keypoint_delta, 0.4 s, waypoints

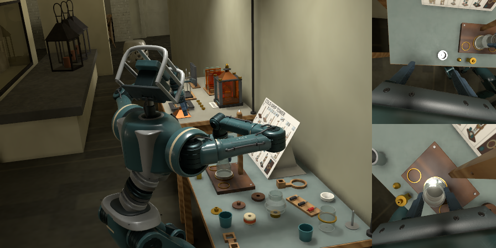R 121 784 1622, 9 97 24, 94 0 -34, 49. L -44 629 1890, 25 97 0, 0 0 -100, 92. Base. Camera 897, -2 35 94, 100 7 0

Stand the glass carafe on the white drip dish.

R500501500488500504511500496 B500500500
